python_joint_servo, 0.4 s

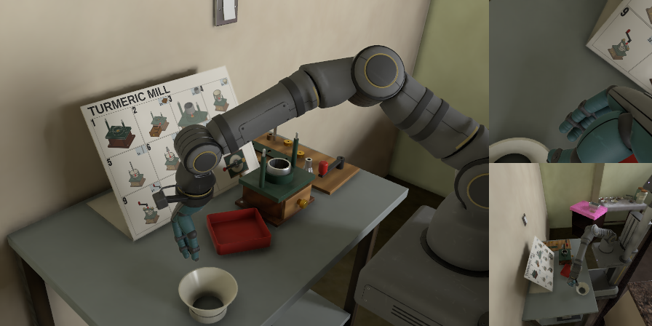R joints -16 52 43 76 -46 65 84, 436 338 81, -45 14 -88, 84 -27 -47, 20, tips 13 23 105, 17 55 106, 3 55 106. Torso joints 538. Base. Camera -28 766 640, 55 -67 -50, -76 -65 5
arm.servo_j([-0.274, 0.911, 0.751, 1.326, -0.812, 1.130, 1.474])
arm.gripper.move(0.020)
arm.move_thumb(0.013, 0.023, 0.105)
arm.move_index(0.017, 0.055, 0.106)
arm.move_middle(0.003, 0.055, 0.106)
torso.move(0.538)
base.move(0.000, 0.000, 0.000)

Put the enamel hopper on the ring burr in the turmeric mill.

arm.servo_j([-0.307, 0.936, 0.715, 1.390, -0.838, 1.051, 1.547])
arm.gripper.move(0.010)
arm.move_thumb(0.013, 0.028, 0.105)
arm.move_index(0.017, 0.048, 0.106)
arm.move_middle(0.003, 0.049, 0.106)
